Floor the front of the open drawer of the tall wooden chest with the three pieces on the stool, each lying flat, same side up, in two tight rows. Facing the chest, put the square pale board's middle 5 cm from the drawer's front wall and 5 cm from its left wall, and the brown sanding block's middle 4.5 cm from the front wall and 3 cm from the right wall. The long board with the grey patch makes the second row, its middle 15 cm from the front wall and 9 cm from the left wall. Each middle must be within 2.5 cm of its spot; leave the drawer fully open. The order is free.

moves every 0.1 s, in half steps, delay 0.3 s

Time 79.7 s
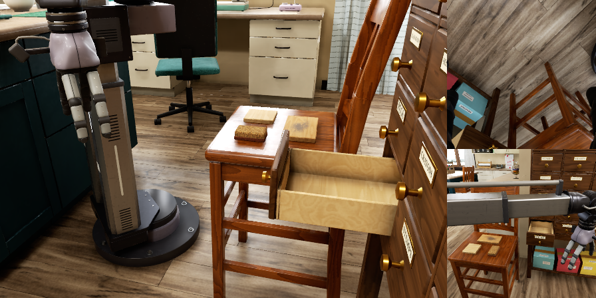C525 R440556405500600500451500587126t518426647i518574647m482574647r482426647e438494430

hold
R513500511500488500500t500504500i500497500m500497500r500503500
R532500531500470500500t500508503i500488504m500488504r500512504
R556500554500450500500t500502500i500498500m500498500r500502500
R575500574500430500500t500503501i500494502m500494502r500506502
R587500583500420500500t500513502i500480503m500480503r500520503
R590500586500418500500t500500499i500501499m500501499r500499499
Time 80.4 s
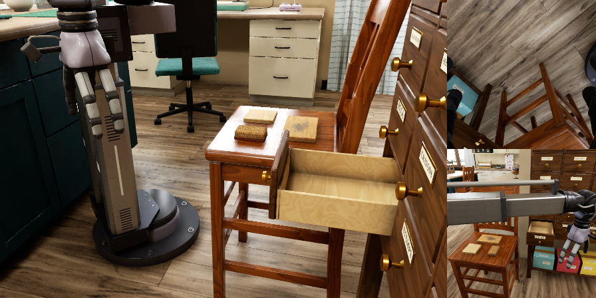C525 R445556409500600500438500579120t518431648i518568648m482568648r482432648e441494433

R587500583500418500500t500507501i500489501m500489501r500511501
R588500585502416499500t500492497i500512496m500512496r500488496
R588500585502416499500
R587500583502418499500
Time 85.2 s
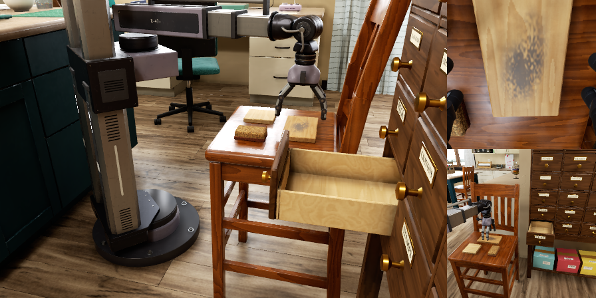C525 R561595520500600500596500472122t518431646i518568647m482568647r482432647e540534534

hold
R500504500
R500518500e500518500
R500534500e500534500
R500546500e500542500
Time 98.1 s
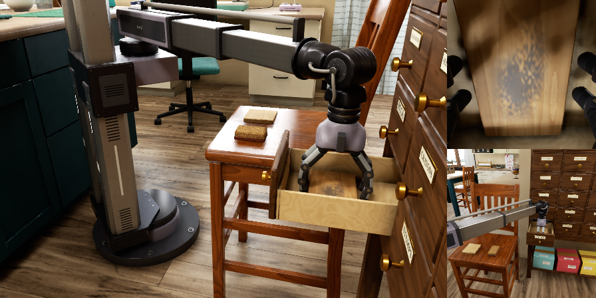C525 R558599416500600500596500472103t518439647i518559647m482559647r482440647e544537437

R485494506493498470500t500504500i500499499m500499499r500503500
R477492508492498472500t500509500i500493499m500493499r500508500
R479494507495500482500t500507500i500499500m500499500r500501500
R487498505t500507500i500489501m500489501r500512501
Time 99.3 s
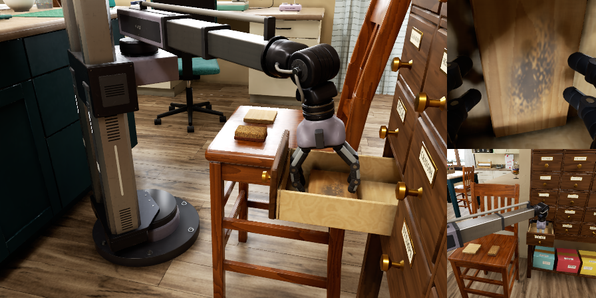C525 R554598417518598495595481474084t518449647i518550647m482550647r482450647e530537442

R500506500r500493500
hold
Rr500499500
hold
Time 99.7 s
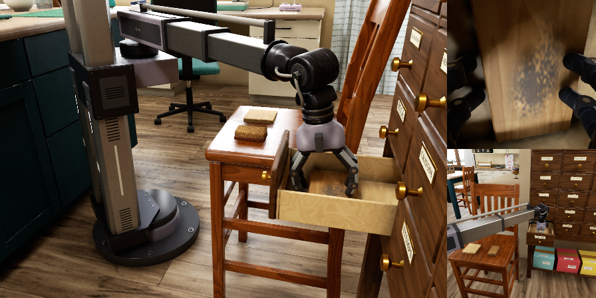C525 R554600417518598495595481474077t518452647i518545647m482545647r482454647e530539442

hold
R508498498499500498500t500498500i500503500m500503500r500498500
R518498495
R526498493500500496500
R528498492499500494500
R531496490498500492500
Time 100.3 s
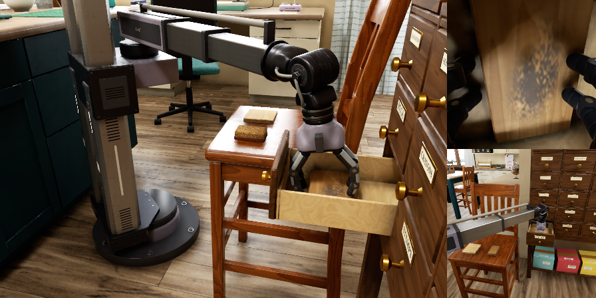C525 R555600417519598495594481474082t518451647i518549647m482549647r482451647e530539442

R534496491498500492500
R534496491498500492500
R531498490497500495500
R525498491
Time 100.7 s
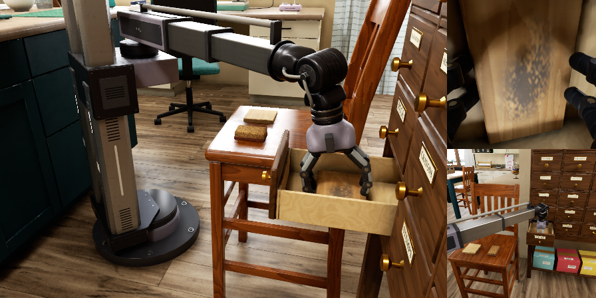C525 R561599416523597494594477474086t518449647i518551647m482551647r482449647e533539440

R521500493
R514500497
R508500498
hold
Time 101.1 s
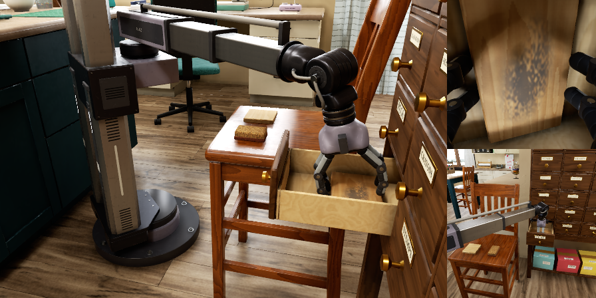C525 R567599414526596492593473474086t518449647i518551647m482551647r482449647e537539439

R498500501
R479500507
R456500512
R445498515
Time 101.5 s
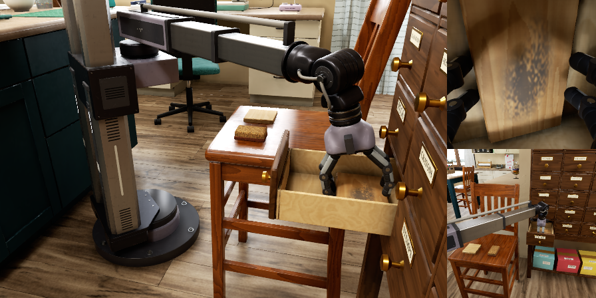C525 R570599413526596492593473474086t518449647i518551647m482551647r482449647e539539438

R448500514
R466500509
hold
hold
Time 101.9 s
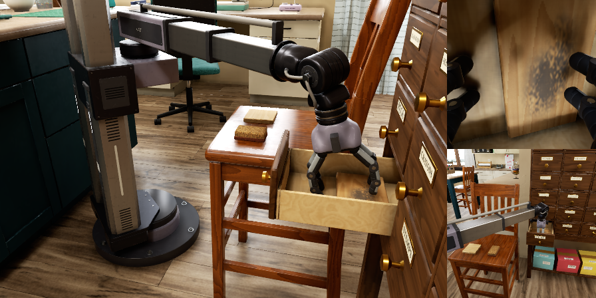C525 R562599415526596492593473474086t518449647i518551647m482551647r482449647e532539441

hold
hold
R500490500e498490501
R500474500e498474501
R500456500e496460502
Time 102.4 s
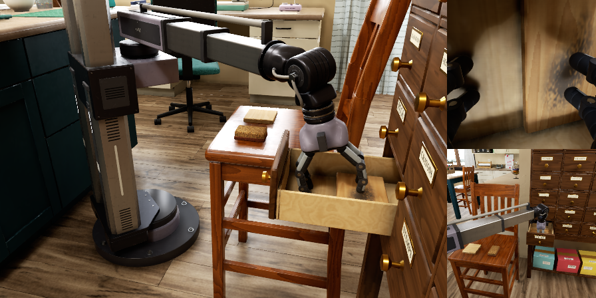C525 R558599416526596492593473474086t518449647i518551647m482551647r482449647e528539442

R500446500e495456503
R500442500e493454504
R500442500e495454503
R500452500e500456500
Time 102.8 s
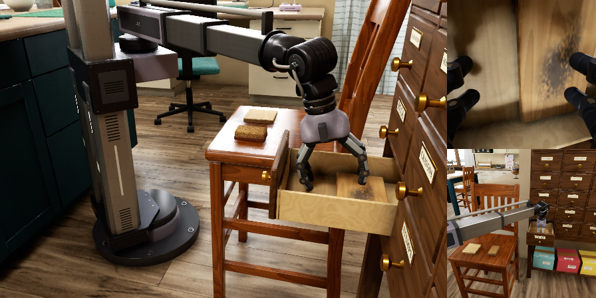C525 R558593416527596492593472474086t518449647i518551647m482551647r482449647e528535442

R500466500e504466498
hold
hold
hold
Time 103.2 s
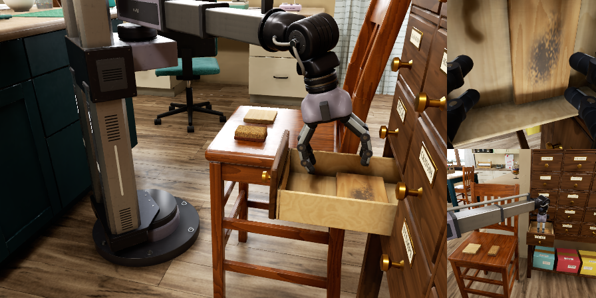C525 R558582416527596492593472474086t518449647i518551647m482551647r482449647e528525442

hold
hold
R507502526503510501500t500496500i500504500m500505500r500496500
R514502556505520502500t500490500i500510500m500510500r500490500
R518502590508528503500t500486500i500515500m500515500r500485500
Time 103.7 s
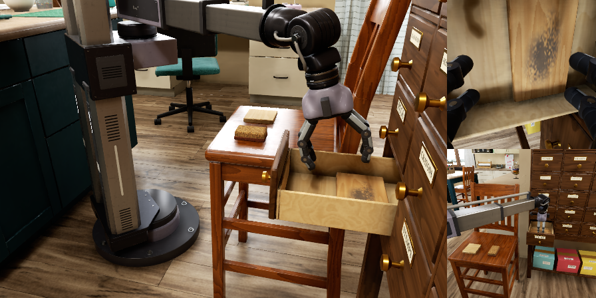C525 R558582416526596492593473474086t518449647i518551647m482551647r482449647e528522442

R513502606511534503500t500487500i500513500m500513500r500487500
R509502620511538503500
R499502618511538503500
R491502616512538505500
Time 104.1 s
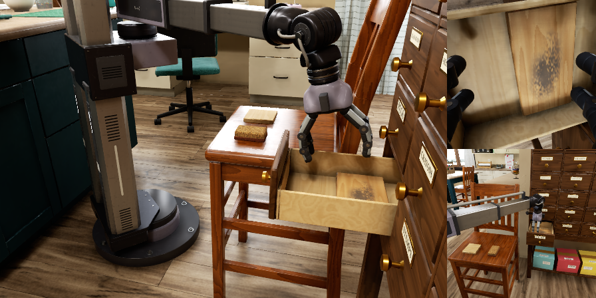C525 R560582427524597493589475462104t518440647i518560647m482560647r482440647e531523452

R484502615510538506500
R476504617510538506500
R471504617509538504500
R468502614509538504500
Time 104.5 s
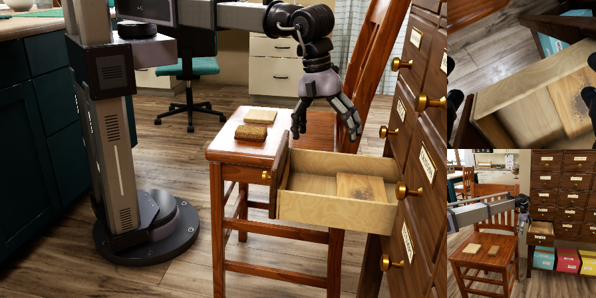C525 R561583452520598494575481436120t518432647i518568647m482568647r482432647e533523475

R463502610507538505500
R459502612507540505500
R459502612507540505500
R458500610507538505500
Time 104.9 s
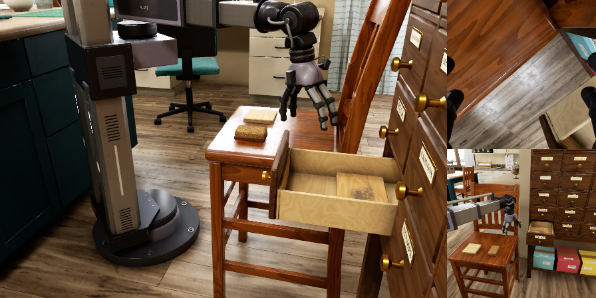C525 R555583478515599495554488417120t518432647i518568647m482568647r482432647e528523498

R458502610507538505500
R460502609505540506500
R462502613505540506500
R466500615505540506500
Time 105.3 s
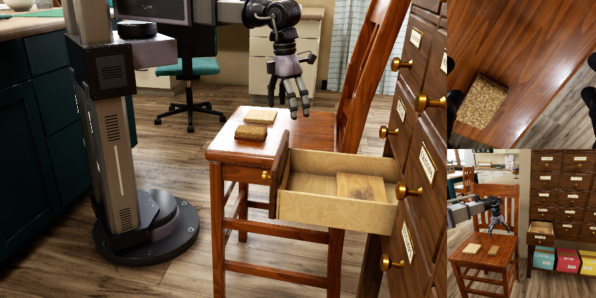C525 R546584502510599497528494404120t518432647i518568647m482568647r482432647e521523520

R471500612505538506500
R478500604504536507500
R483500593503532505500
R490500571504524503500
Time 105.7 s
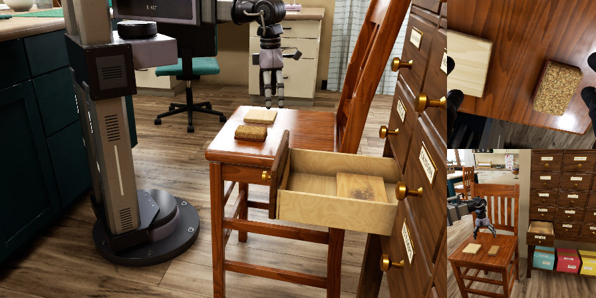C525 R538584526505600498499498400120t518432647i518568647m482568647r482432647e514523542

R496500548504516503500
R498500526
hold
R500498500500500500500
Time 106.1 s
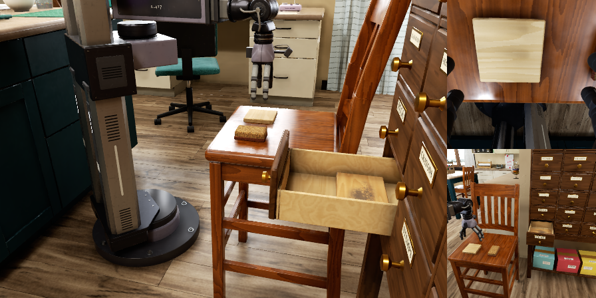C525 R534584544501600499478499403120t518432647i518568647m482568647r482432647e511523558

hold
R502500499
R500510500e499510498
R500524500e499524498
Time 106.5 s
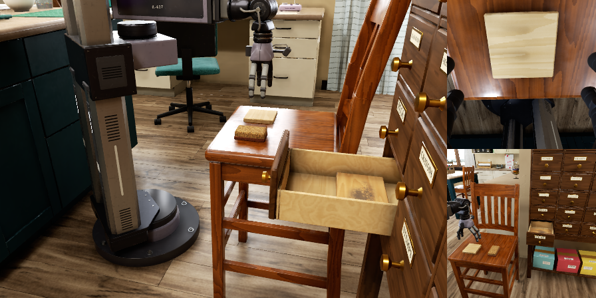C525 R533584549500600500473500404120t518432647i518568647m482568647r482432647e511523561

R500540500e499536498
R500552500e500544500
R500558500e500546500
R500558500e500544500
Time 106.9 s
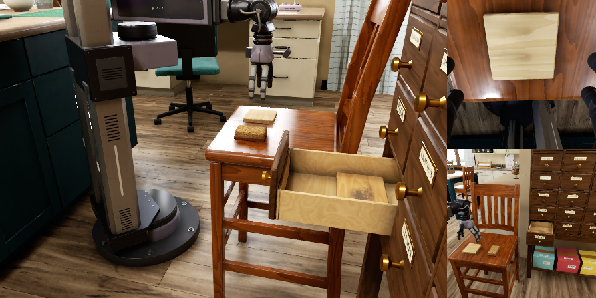C525 R534586549500600500473500404120t518432647i518568647m482568647r482432647e512525561

R500558500e500544500
R500556500e500544500
R500554500e500544500
R500542500e500542500
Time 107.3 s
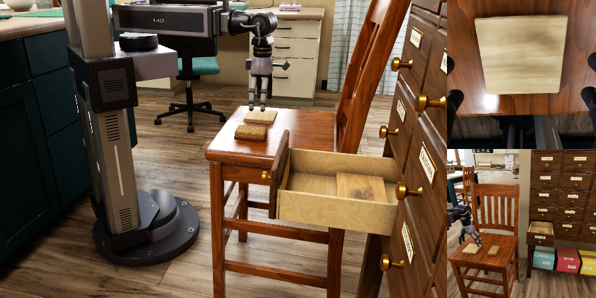C525 R534596549500600500473500404120t518432647i518568647m482568647r482432647e512535561

R500524500e500524500
hold
hold
hold
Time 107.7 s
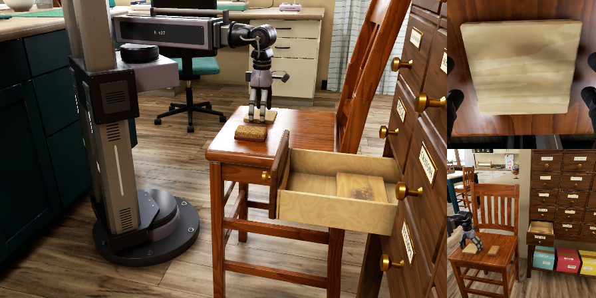C525 R534606549500600500473500404120t518432647i518568647m482568647r482432647e512544561

hold
Rt500505500i500497500m500496500r500504500
Rt500511500i500491500m500491500r500509500
Rt500512500i500489500m500489500r500511500
Ri500490499m500490499r500510499
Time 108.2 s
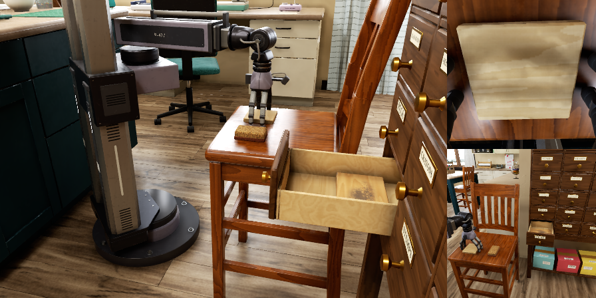C525 R534607549500600500473500404120t518432647i518568647m482568647r482432647e512545561

Rt500505500i500497500m500496500r500504500
Rt500496500i500501500m500501500r500499500
Rt500502501i500486501m500487501r500513501
Rt500515501i500468499m500468499r500531499
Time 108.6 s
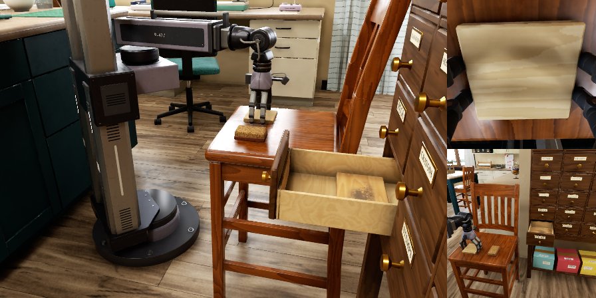C525 R534607549500600500473500404098t518443647i518557647m482558647r482443647e512545561

Rt500528500i500454494m500454494r500546494
Rt500524500i500461496m500461496r500543495
Rt500521500i500466497m500466497r500538497
Rt500518501i500471498m500470498r500534498
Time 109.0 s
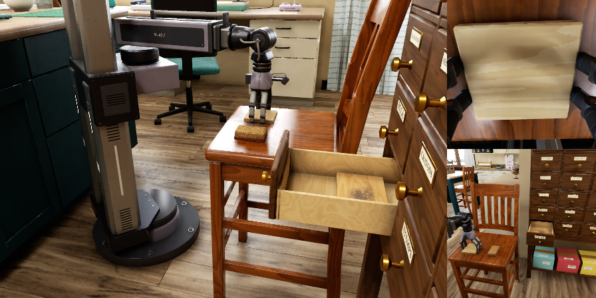C525 R534607549500600500473500404094t518443647i518553647m482554647r482444647e512545561

Rt500514501i500475499m500474499r500530499
Rt500512501i500479500m500478500r500526500
Rt500510501i500482500m500482500r500523500
R500498500t500507501i500485501m500485501r500520501
R500488500i500486501m500486501r500519501e500488500
R500472500e500472500
R500454500t500509501i500483500m500483500r500522500e500460500
R500444500t500510501i500481500m500480500r500524500e500454500
R500438500t500511501i500480500m500479500r500525500e500454500
